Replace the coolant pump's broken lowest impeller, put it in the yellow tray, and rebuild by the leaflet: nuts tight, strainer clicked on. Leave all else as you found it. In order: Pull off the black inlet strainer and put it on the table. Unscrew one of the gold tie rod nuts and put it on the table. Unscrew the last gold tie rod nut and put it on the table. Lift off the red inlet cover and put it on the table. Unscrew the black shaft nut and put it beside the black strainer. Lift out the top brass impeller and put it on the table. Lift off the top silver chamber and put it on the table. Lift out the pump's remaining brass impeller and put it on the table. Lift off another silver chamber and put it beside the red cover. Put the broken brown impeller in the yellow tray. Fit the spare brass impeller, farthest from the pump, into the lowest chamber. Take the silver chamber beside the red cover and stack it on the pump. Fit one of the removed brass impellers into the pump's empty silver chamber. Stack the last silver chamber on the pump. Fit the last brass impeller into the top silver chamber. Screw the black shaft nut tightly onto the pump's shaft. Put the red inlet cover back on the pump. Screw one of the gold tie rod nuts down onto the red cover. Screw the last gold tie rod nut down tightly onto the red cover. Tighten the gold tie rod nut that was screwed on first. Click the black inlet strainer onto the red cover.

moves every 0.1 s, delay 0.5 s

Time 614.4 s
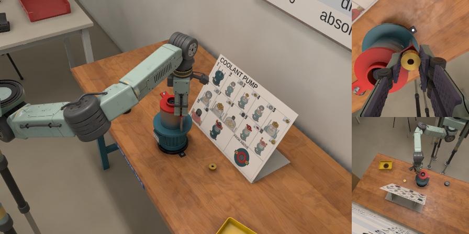C542 R506705487500600500483500402026e446657421

R500500500500554500500
R500500500500534500500
hold
hold
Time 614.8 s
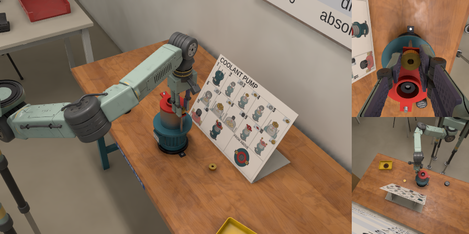C542 R506705487500600500412500452026e445656421

R500500500500500500500
R500500500500500500510
R500500500500499500507
R500500500500495500500
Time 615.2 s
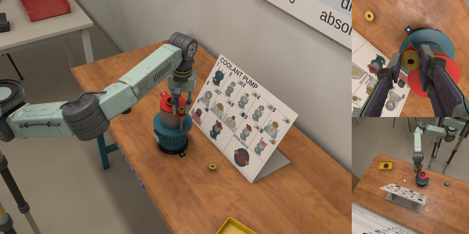C542 R506705487500600500403500523026e445655421

R500500500500475500500
R500500500500453500500
R500500500500444500500
R500500500500441500500
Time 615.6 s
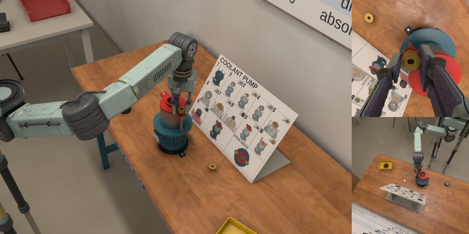C542 R506705487500600500403500525027e445655421

R500500500500441500500
R500501500500441500500
R500500500500442500500
R500500500500442500500e505514500
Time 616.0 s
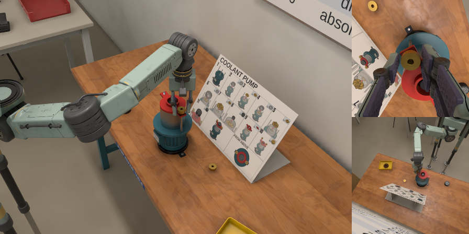C542 R506705487500600500401500487033e446657421

R500500500500442500500
R500501500500441500500
R500500500500442500500e499497500
R500500500500441500500
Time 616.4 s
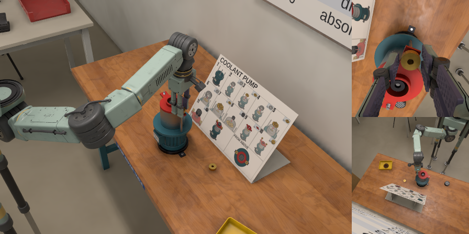C542 R506705487500600500448500414033e448662420

R500499500500441500500
R500501500500441500500e499497500
R500500500500443500500
R500499500500442500500
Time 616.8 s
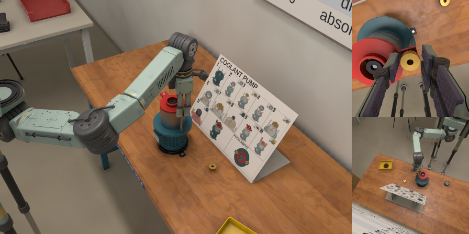C542 R506705487500600500534500406033e450668420

R500501500500442500500e500500500
R500501500500441500500e498493500
R500499500500441500500
R500500500500443500500
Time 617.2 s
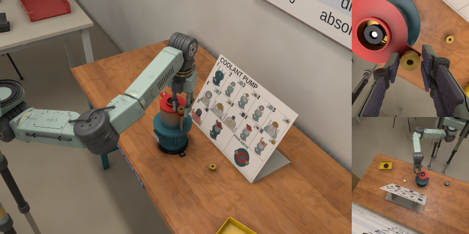C542 R506705487500600500595500468033e449667420

R500501500500442500500e499497500
R500500500500446500489
R500499500500467500500
R500500500500494500500
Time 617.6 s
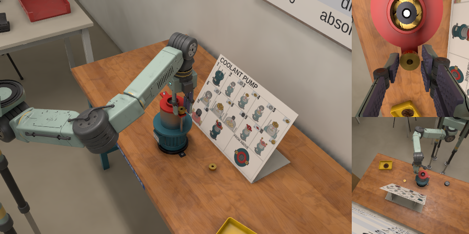C542 R506705487500600500584500555033e449666420

R500500500500524500500
R500500501500547500500
R500500501500558500500e496487501
R500500501500558500500
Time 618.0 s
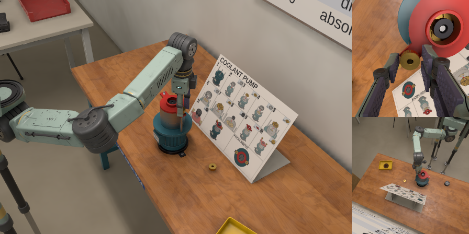C542 R506705487500600500513500599033e449666420

R500500501500558500500
R501500501500560500500
R501500501500559500500
R501500501500557500500
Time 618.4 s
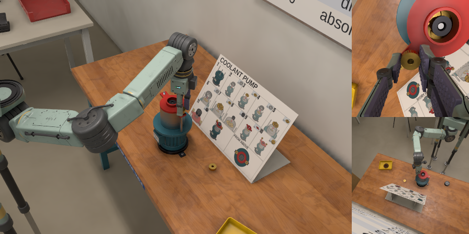C542 R506705487500600500540500592026e449665420

R501500501500558500500e498496501
R501500501500559500500
R501500501500558499500e499498500
R501500501500558499500e501503499
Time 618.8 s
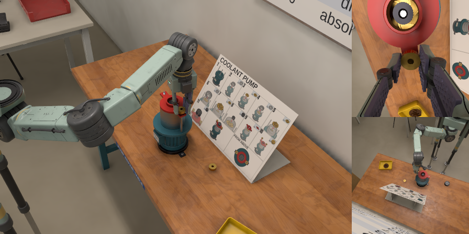C542 R506705487500600500597500525026e447660421

R501500500500558500500
R501500500500557500500e501502500
R501500500500558500500
R501500500500559500500e500500500
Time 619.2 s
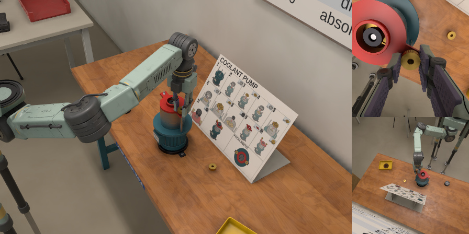C542 R506705487499600500580500441026e445656421

R501500500499558499500e501502500
R501500500499559500500e500500500
R501500500500559500500e501501500
R501500500500559500500
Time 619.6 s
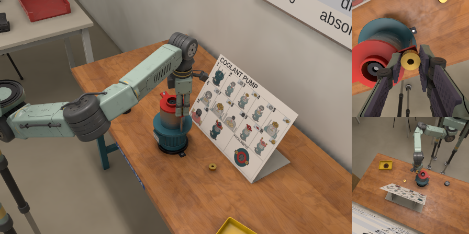C542 R506705487500600500505500400026e445657421

R500500500500558500500
R500500500499554500500e497493502
R500500500499534500500
R500500500500512500500
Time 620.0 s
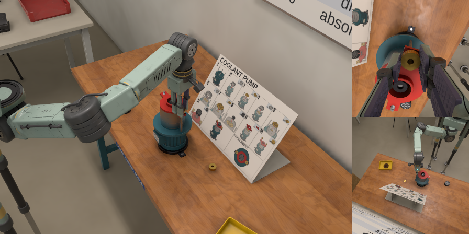C542 R506705487500600500425500434026e445657421

hold
hold
R500500500500499500510
R500500500500494500507
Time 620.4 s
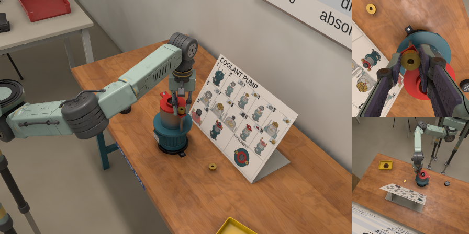C542 R506705487500600500401500514026e444654421

R500500500500474500500
R500500500500453500500
R500500500500444500500
R500500500500443500500e506516498
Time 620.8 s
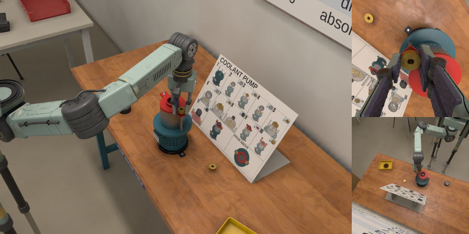C542 R506705487500600500403500525026e444654422

R500500500500442500500
R500501500500440500500
R500500500500441500500
R500500500500441500500
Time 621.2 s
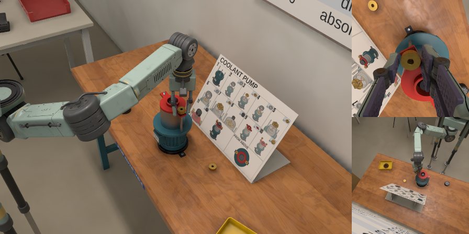C542 R506705487500600500401500486033e445657421

R500500500500442500500
R500501500500442500500
R500500500500442500500e500499500
R500500500500441500500
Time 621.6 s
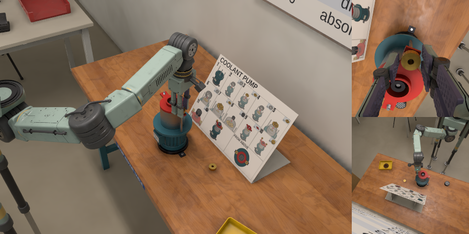C542 R506705487500600500448500415033e448663420

R500500500500442500500
R500501500500442500500e500499500
R500500500500441500500e498493500
R500499500500442500500
